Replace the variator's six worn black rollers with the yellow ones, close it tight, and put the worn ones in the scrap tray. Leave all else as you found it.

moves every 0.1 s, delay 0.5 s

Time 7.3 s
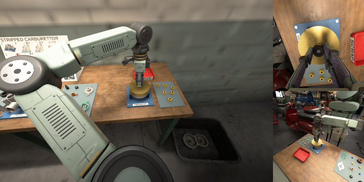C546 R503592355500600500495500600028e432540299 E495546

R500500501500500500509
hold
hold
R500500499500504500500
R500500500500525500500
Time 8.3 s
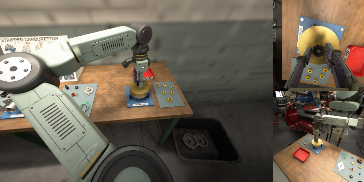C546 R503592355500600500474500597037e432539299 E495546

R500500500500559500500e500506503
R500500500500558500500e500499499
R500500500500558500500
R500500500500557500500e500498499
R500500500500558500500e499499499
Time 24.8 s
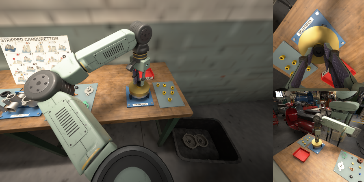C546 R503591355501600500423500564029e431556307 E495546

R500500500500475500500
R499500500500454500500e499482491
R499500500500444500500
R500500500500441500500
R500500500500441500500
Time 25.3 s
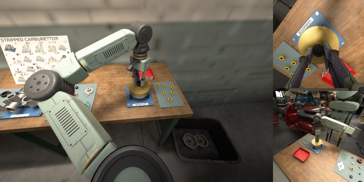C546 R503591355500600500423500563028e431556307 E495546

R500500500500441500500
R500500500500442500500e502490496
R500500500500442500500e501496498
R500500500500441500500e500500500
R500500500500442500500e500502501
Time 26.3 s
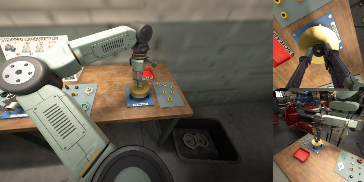C546 R503591356500600500475500403028e432542300 E495546

R501500500500443500500e500499500
R501500500500442500500e500502501
R501500500500442500500e500500500
R501500500500442500500e500502501
R500500501500441500500e500499499
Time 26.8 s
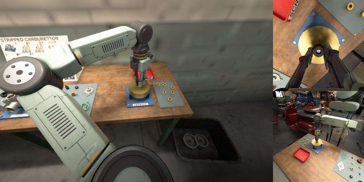C546 R503591355500600500575500434028e432543301 E495546

R500500501500442500500e500502501
R500501501500442500500e499501500
R500501501500442500500e500500500
R500501501501441500500e501492496
R500501501500442500500e501494497
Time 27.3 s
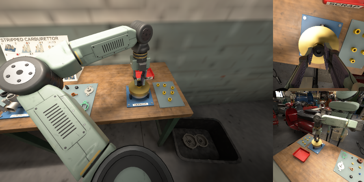C546 R503591355500600500593500537028e432542301 E495546

R500501501500445500500e501495498
R500501501500466500500
R500501501500488500500
hold
hold
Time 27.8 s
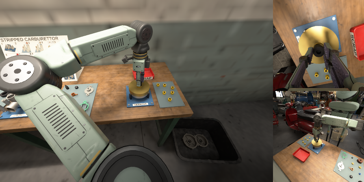C546 R503591355500600500509500600028e432541300 E495546

R500501500500500500510
R500501500500500500509
hold
hold
hold
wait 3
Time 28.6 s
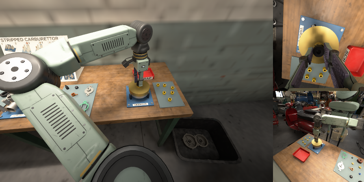C546 R503591355500600500467500594028e433539299 E495546

R500500500500514500500
R500500500500537500500
R500500501500552500500e496523511
R499500500500557500500
R500500500500558500500
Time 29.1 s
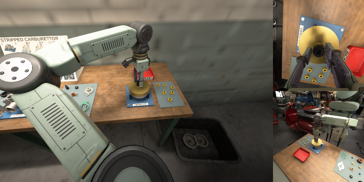C546 R503591355500600500467500595037e433540299 E495546

R500500500501559500500e500511505
R500500500500558500500e500505502
R500500500500558500500e501499500
R500500500500557500500e501500501
R500500500500558500500e500499500
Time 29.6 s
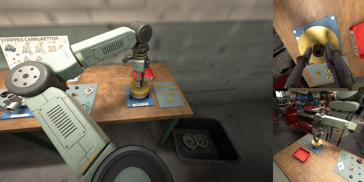C546 R503591355500600500535500594037e431548303 E495546

R500500500500558500500e499501500
R500500500501557500500e500499499
R500500500500559500500e500501500
R500500500500558500500e501498500
R500500500500558500500e500501501
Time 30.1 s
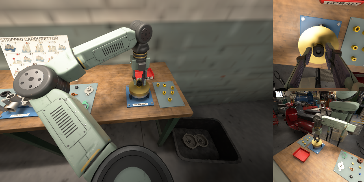C546 R503591355500600500599500510037e431551304 E495546

R500500500500557500500e500498499
R500501500500558500500e500501500
R500500500500558500500e500500500
R500500500500559500500e500502501
R500500500500557500500e500498499
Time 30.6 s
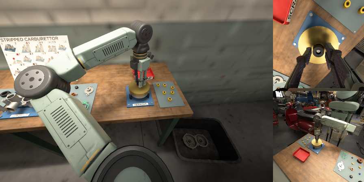C546 R503591355500600500553500416037e431551304 E495546

R500500500500558500500e500501500
R500500500500559500500e500499500
R500500500500558500500e500501501
R500500500500557500500e500498499
R500500500500559500500e501501501
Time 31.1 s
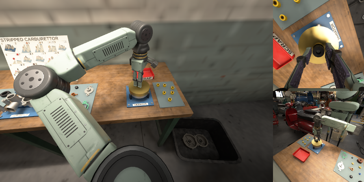C546 R503591355500600500449500414037e431551304 E495546

R500500500500558500500
R500500500500545500484
R500500500500522500500
hold
R500500500
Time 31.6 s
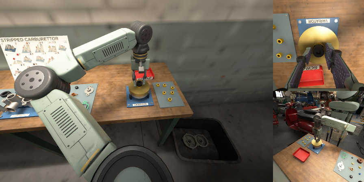C546 R503591355500600500400500506037e431551304 E495546

hold
hold
hold
R500501500500500501490
R500501500500487501500
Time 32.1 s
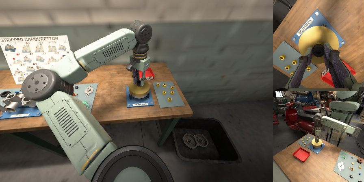C546 R503591355501600500423500564029e431555306 E495546

R500500500500463500500
R500500500500447500500e500479490
R500500500500442500500
R500500500500443500500
R500500500500441500500
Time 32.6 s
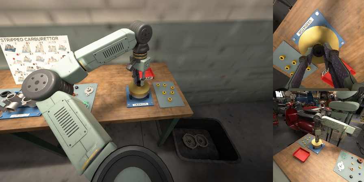C546 R503591355500600500423500564028e431555306 E495546

R500500500500442500500e502490496
R500500500500443500500e500499499
R500500500500443500500e500500500
R500500500500443500500e499502501
R500500500500442500500e500498499
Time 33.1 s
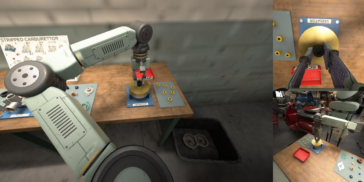C546 R503591355500600500402500478028e432545302 E495546

R500500500500442500500e500499499
R500501500500442500500e500498499
R500501500500442500500e499502501
R500501500500442500500e500500500
R500501500500441500500e500501500
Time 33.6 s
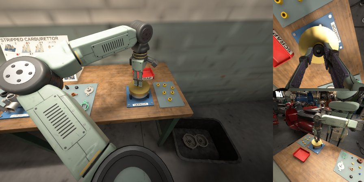C546 R503591356500600500475500403028e432543301 E495546

R501501500500442500500e500502501
R501501500500443500500e500500500
R501501500500441500500e499503501
R500501500500441500500e500500500
R500500500500442500500e500501501
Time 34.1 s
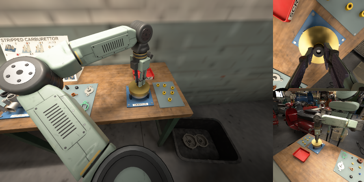C546 R503591355500600500575500434028e432542301 E495546

R500500500500441500500e501497499
R501499501500441500500e501499500
R500499501500443500500e501499500
R500498501500442500500e501498500
R500497500500441500500e503490496
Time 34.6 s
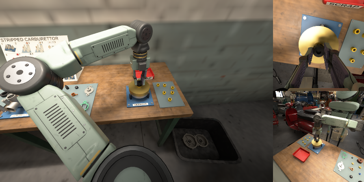C546 R503591355500600500593500537028e432542301 E495546

R500498500500455500500
R500499500500478500500
hold
hold
R500487500
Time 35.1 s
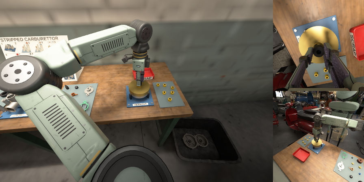C546 R503590355500600500508500600028e432542300 E495546

R497475498500501500500
R485478485500505500500
R471488472500509500500e476505471
R463500465500511500500e469514464
R461508463499513501500e468520461
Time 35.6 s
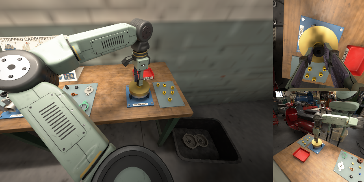C546 R503589355500600500467500595028e433538298 E495546

R463516464499515501500
R466523467499516500500
R470533472499516500500
R476541477499515501500e484520466
R483547484499514501500e489516473
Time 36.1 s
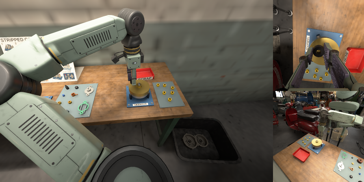C546 R492582345500600501478499598028e425538287 E495546

R489547489499512500500
R495539494500508500500
R498528498501505500500
R500517499
R500509500500501500500
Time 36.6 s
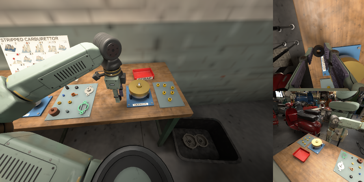C546 R475596329500600500507500600028e412552267 E495546

R500504500
hold
R500501500
hold
R500501500500500500514
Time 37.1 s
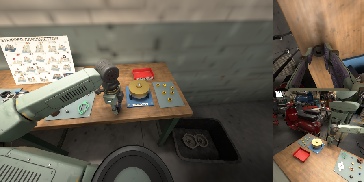C546 R472615326500600500521500598028e408561262 E495546

hold
hold
hold
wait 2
R500497500
R500485500500501500500
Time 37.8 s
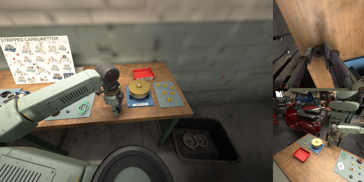C546 R472616326500600500521500598033e408562262 E495546

R501471501500502500500
R503458504500505500503
R508449507500509500500e508479514
R515450514499511500500e512478526
R522457521499512500500e516477535
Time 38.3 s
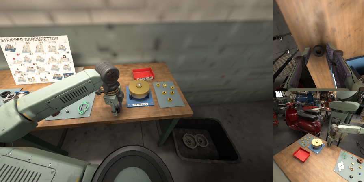C546 R472615326500600500521500598042e408562262 E495546

R531469530500513500500e521480545
R537482535500513500500e524486550
R540493538500513500500
R541499539500512500500
R536509535501509500500
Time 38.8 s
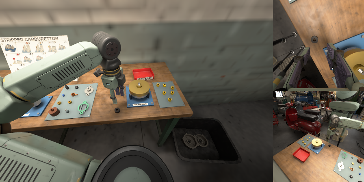C546 R476591331500600500535500594045e412551268 E495546

R529518528501507500500
R516525516
R505526506
R500519501
R500511500
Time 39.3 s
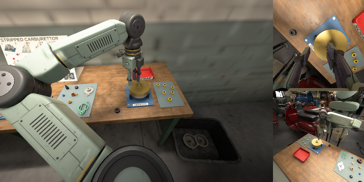C546 R497584350500600499556501583045e426544294 E495546

hold
hold
hold
R500500500500500500478
hold
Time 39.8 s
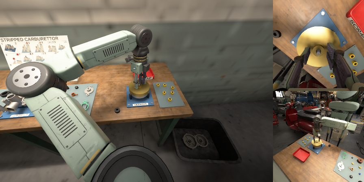C546 R503595355500600500559500581045e431547303 E495546

hold
hold
hold
hold
hold
hold
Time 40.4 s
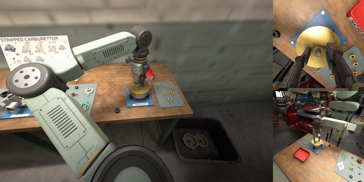C546 R503596355500600500559500581038e431548303 E495546

R500492500
R500477500
R495465499500501500500e502489496
R487460499500502500500
R473469498500505500500
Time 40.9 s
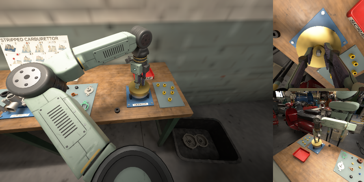C546 R503596355500600500559500581030e431548303 E495546

R456486496500508500500
R446503496500511500500
R444513496500513500500e475511467
R448521496500513501500e478511467
R455530495500513501500e482511470
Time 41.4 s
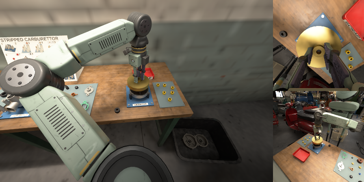C546 R500582355500600500561500580030e431543301 E495546

R463540497500513501500e485511474
R473547498500512500500e487517481
R485544498500509500500e490523491
R493536499500506500500
R498523500500503500500
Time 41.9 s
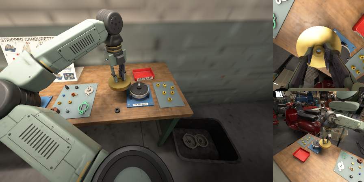C546 R473584353500600500576499565030e419548285 E495546

R500513500
R500506500
hold
hold
R500500500500500500514
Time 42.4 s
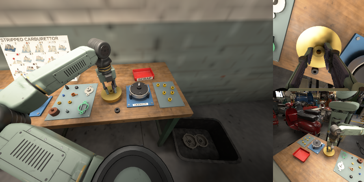C546 R461607352500600500587500550030e413558277 E495546

hold
hold
hold
R500498500
R501484500500502500500
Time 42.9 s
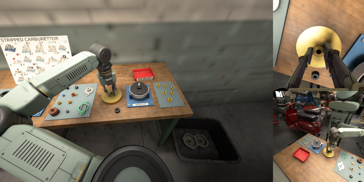C546 R460610352500600500587500549030e412560277 E495546

R502468500500504500494
R507454500500507500500
R514447501500510500500
R528450503500512500500
R540460504500514500500
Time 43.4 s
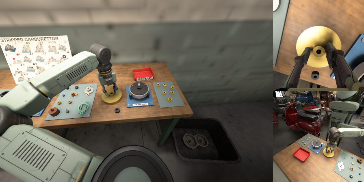C546 R460610352500600500587500549044e412560277 E495546

R550476504500514500500
R557490505500513500500
R561497505500513500500
R557504505500511500500e526497535
R540522503500507500500e515509526
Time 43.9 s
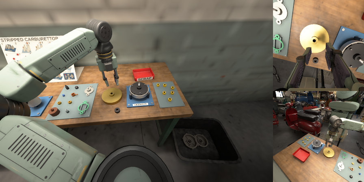C546 R467587353500600500594500535038e417549281 E495546

R521540502500504499500
R508542501
R502533500
R500521500
R499510500
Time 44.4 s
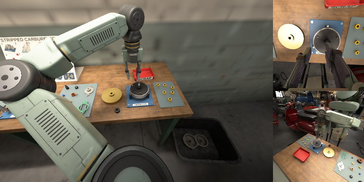C546 R497580355499600500599500511038e430542298 E495546

R499503500500500500500
hold
hold
R500500500500500500482
hold
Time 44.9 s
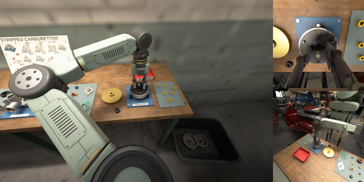C546 R503598355500600500600500508038e430550303 E495546

hold
hold
hold
hold
R500500500500500500492
hold
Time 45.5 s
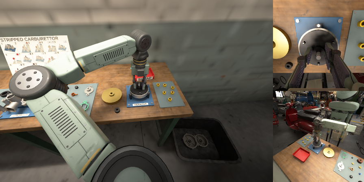C546 R503599355500600500600500508031e430550303 E495546

R500498500
R500485500
R500469500
R499455501
R496451505
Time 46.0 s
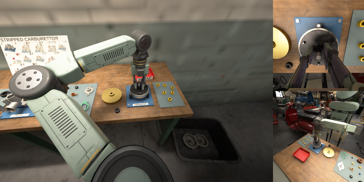C546 R503599355500600500600500508026e430550303 E495546

R483466521
R470489537
R464503545
R464509545
R465517542
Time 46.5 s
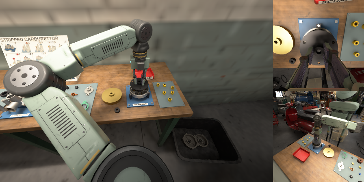C546 R502587356500600500600500508026e432545302 E495546

R466524541
R470534537
R475542531
R482548522
R488551514
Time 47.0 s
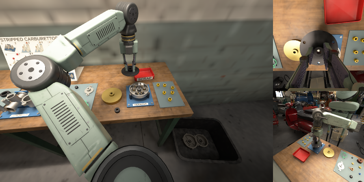C546 R488580374501600499600499508026e435544306 E495546

R493545508
R497533503
R500519500
R500510500
R500503500
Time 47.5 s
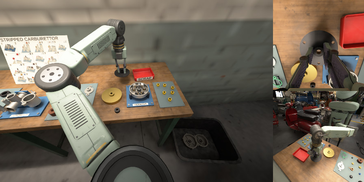C546 R474599392500600499600500508026e436555312 E495546

hold
R500500500
hold
R500500500500500500512
hold
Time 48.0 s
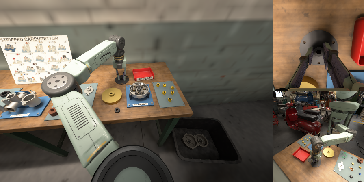C546 R472615394500600500600500508026e435563312 E495546

hold
hold
R500498500
R500485500499498500500
R500469499497496500480
